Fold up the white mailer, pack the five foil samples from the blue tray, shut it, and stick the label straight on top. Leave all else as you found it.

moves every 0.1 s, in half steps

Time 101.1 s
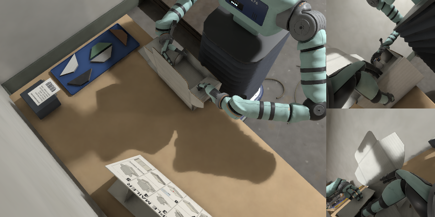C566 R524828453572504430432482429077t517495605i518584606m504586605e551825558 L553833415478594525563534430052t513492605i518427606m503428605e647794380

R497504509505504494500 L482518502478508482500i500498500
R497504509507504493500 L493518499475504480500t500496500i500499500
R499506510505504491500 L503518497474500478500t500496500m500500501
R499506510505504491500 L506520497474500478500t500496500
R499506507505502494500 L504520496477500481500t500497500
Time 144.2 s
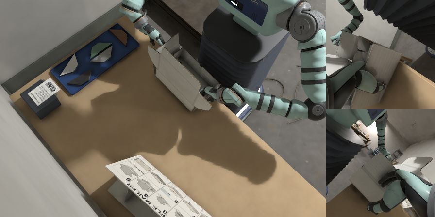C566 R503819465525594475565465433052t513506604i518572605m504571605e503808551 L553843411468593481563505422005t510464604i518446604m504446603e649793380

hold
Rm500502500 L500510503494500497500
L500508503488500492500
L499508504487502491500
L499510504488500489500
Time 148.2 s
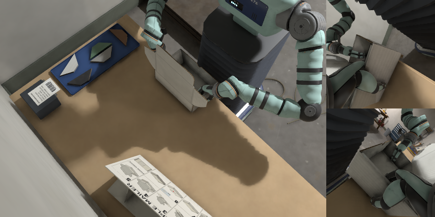C566 R512842452494600506569508428030t513520604i518563605m504563605e504814534 L552843411479593469562488423005t510463603i518445604m504446604e642793379

Rt500503500i500496500m500497500
R501498501
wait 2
Rt500502499i500496499
Rt500503499i499495499m500497499
R497498503499500499500t500506499i499493499m500495499
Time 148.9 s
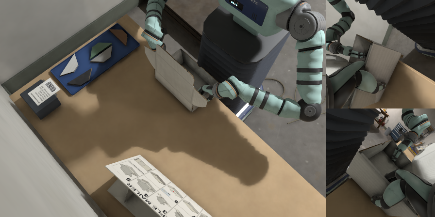C566 R513842452494600506568509428027t513522603i518561605m504562605e504814534 L552843411479593469562488423005t510463603i518445604m504446604e642793379

R492496506496500496500t500507499i500492499m500494499
R488494508493500496500t500507499i500491499
R490492507493502496500t500507498i500490498m500493498
R492492506494502495500i499488498m500492498
R493494504493500493500t500506498i499487497m500491497 Lt504485494
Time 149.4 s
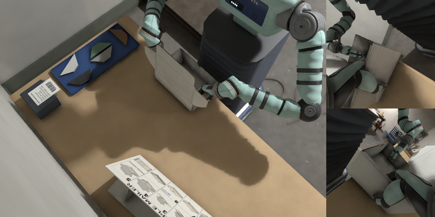C566 R512841453499600501568502427023t513526603i518562605m504563606e505814536 L552843411479593469562488423005t511462603i518445605m504445604e642793379

R493494504493500493500t501507498i499486497m500490497
R496492504493500493500i500486497
R496492504494500495500t501508498i500485496
R495492506493500493500t501509497i499485496m500490497
R496494504493500493500t501510497i499485496
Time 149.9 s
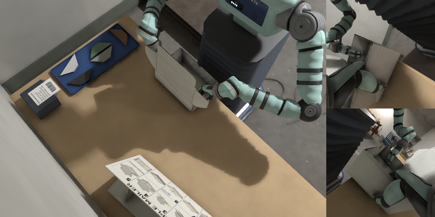C566 R511840453506600494568492428018t513528602i518559605m504559605e506815538 L552843411479593469562488423005t511462603i518444605m504445604e642793379

Rt501512496i499483495m500489497
R497496503t501513496
Rt501514495i499484495m500491497
Rt501515494i499485495m500491497
Rt502516494i500485495m500491497
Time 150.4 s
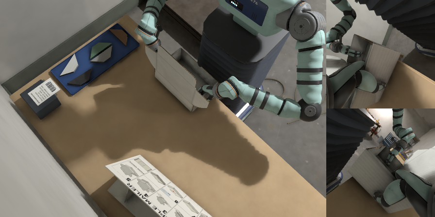C566 R511840453506600493568491428008t513531602i517552604m503553604e507815539 L552843411479593469562488423005t511462603i518444605m504445604e642793379

Rt502517494i500485495
Rt502517493i500486495m500493498
R501496499t502519492i499487495m501494498
Rt502520491i499485494m501493498
R503502500495502506500t502522490i498484493m501492497
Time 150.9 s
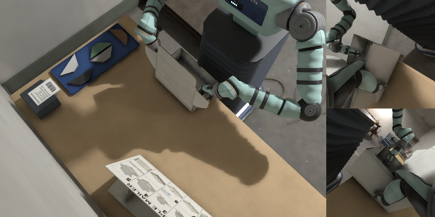C566 R511840453506600493568491427004t514533602i519549604m504550604e507815539 L552843411479593469562488423005t511463603i518445605m504445604e642793379

R504512501486502517500
R506520500481502526500t502519491i499486494m500493497
R506524500478502529500t503517492i503487495
R504524498477502531500t503516494i503489496m500495498
R504528498480502530500t503515494i501490496
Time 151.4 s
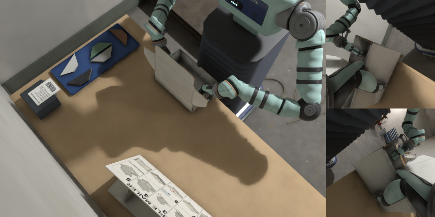C566 R511844453481595474568494427004t512531603i517547604m504548604e519821545 L552843411480593468563487423005t511463604i518445605m504446604e641793379

R504522501484502526500
Ri500492497
Rt503516494
R500518500494498503500m500497499
hold
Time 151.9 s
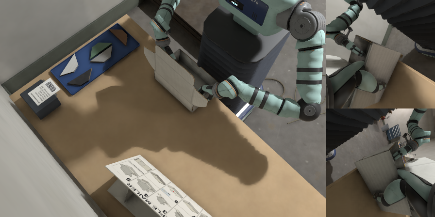C566 R511844453473592472568497426004t512530603i518547603m504548604e524823547 L552843411480593468563487423005t511463604i518445605m504446604e641793379

Ri499493497
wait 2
R501508501 L503500500
R501500499 L503494497t503485493
R498500485 L501494484
R497500470494496503500 L502496472501500501500t501484493i499510497m500504499
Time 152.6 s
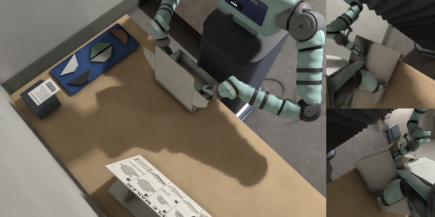C566 R511844451473592471568497427004t513530603i517547603m504548604e523823546 L552843410480593468562487423005t512462603i518444605m504445604e642792379

R497500462 L502498466501498501500
R496500458496496502500 L500498465
R496500461t501515494 L499498466499498501500
R496498463497496500500e497504462 L499498466499496501500
R497498462497494500500 L499498466
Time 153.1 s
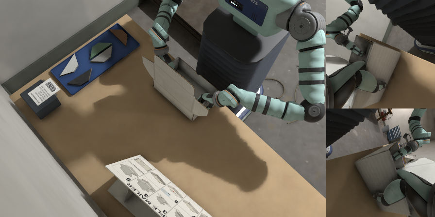C566 R510843441474592470570497429005t513530603i517547604m504548604e520823536 L552843400481593468565487425005t511462604i518445605m504446604e643789377

R496500463 L499496469501498501500
R499498477 L501498482
R501498493 L501498496
hold
hold
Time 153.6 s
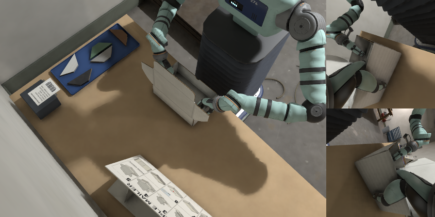C566 R509843435474592470571497430005t513530603i517547603m504548604e519823530 L552843395481593468566488426005t511463604i517445605m504446604e644787376

hold
hold
hold
L500498506
hold
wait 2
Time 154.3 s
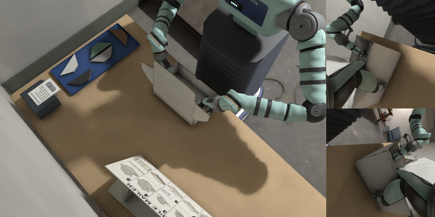C566 R509843435474592470571497430005t512530603i517547603m504548604e519823531 L552843396481593468566488426005t511463604i517445605m504446604e644788376

B504499498
B516495493
Rt500515494 B531489487
B541486482
B544485481
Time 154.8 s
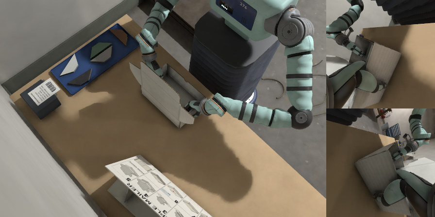C566 R493843433473592471568497427005t512530603i517547603m504548604e509823528 L534843391479593469562488423005t511463604i517445605m504446604e629788369

Lt500484493 B539486483
Ri500493498 B526491488
B511496495
hold
hold
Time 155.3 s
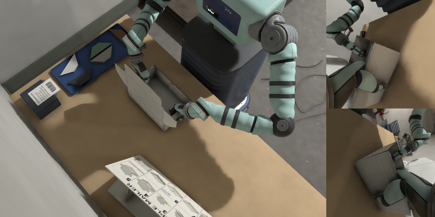C566 R483843432472592471566497425005t512530603i517547604m504548604e499823526 L523843389478593469560488421005t511463604i517445605m504446604e614788363

hold
hold
hold
hold
hold
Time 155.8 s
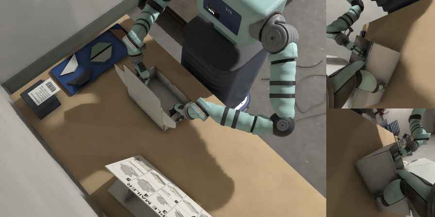C566 R482843431472592472566497425005t512530603i517547604m504548604e499823526 L523843389479593470560488421005t511463604i517445605m504446604e613788363

R503496503500500500500 L503496503500500500500
hold
hold
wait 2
Rt500508497i500496498m500498499 Lt500491496i500505498m500501499
Rt500501500i500499500m500499500 Lt500499500i500501500m500501500
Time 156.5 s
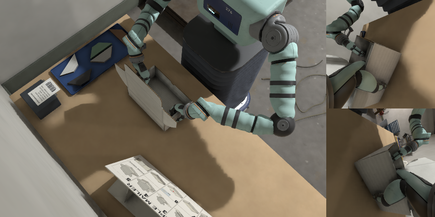C566 R483843432472592472566497425005t512530603i517547604m504548604e499823526 L523843389479593470560488421005t510463604i517445605m504446604e613788363

Rt500499500i500501500m500501500 Lt500501500i500499500m500499500
Rt500499500i500502500m500502500 Lt500502500i500499500m500498500
Rt500499500i500502500m500503500 Lt500502500i500498500m500498500
Rt500498500i500503500m500503500 Lt500502500i500497500m500497500
Rt500491500i500509500m500509500 Lt501512500i500491500m500492500
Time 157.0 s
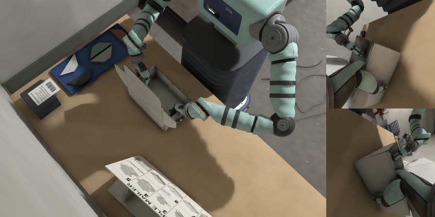C566 R483843432472592472566497425012t512526604i517550604m504552604e499823526 L523843389479593470560488421012t511467604i517441605m503443604e613788363

Rt501486501i500515501m500514501 Lt501520500i500486500m500486501
Rt501482501i500519501m500518501 Lt501518500i500489500m500489501
Rt501484501i501517501m500517501 Lt501511500i500496500m500495501
Rt500489500i501511500 Lt501505500i500501500m500501500
Li500503500m500503500
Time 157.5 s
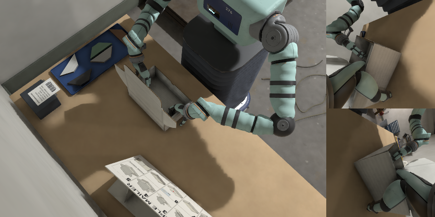C566 R483843432472592472566497425054t513506605i518573606m504573606e499823526 L523843389479593470560488421042t512486605i517431605m503432605e613787363

Li500504500m500503500
Ri500501500
hold
hold
R499476502 L499474502
R499430502 L499424502
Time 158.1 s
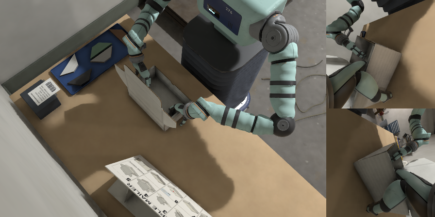C566 R483841432472592472566497425058t512504605i518575605m504575606e498823526 L523841389479593470560488421040t512487605i517434605m503435605e613786362

R497398507498502499500e448472489 L508390499504500501500
R489394520500506497500e444466496 L522382492513496500500
R473414540502514491500e452466518 L541400481527492499500
R450450568501526483500e473474553 L565432467544490497500
R438478586501534480500e493482576 L581458457555486498500
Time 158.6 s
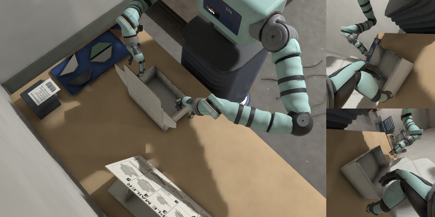C566 R476819440475594475556493418058t512504605i518575605m504575606e486815530 L531816385481597487564503423040t512487605i517434605m503435605e624768358

R433490593502536478500e504484581 L585466455558484498500
R430492593502536478500e508480576 L569474463547486499500
R429494594503536480500e511478573 L533486481526494500500
R429496594503536480500e511478566
R429496594502536478500e512476561
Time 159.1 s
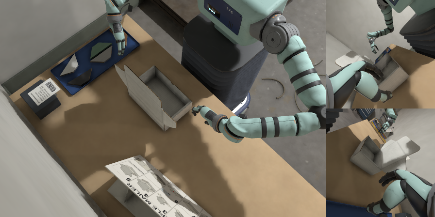C566 R458818466488598483524486404058t512504605i518575605m504575606e489810551 L545810378481597518571526434040t512487605i517434605m503435605e639764361

R429494594502536478500e510474557
R431492596503536480500e508472550
R444494579503530484500e507478536
R473496540502516491500 L503498500
R493498512
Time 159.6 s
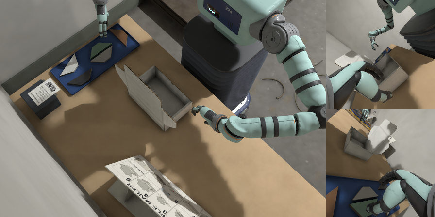C566 R444817486499599485496485401058t512504605i518575605m504575606e491804562 L545810378481597518571526434040t512487605i517434605m503435605e639764361

hold
hold
hold
hold
R503498503 L503496503
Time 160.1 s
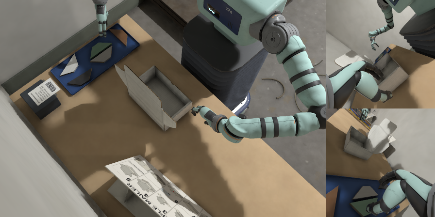C566 R444817486500599486495486401058t512504605i518575605m504575606e491803562 L545811378481597518571526434040t512487605i517434605m503435605e639764361

hold
hold
R484500487501524498500t500502500i500498500m500498500
R469504475501548498500t501505500i500497500
R464506468501556498500t500501500i500498500e497522469
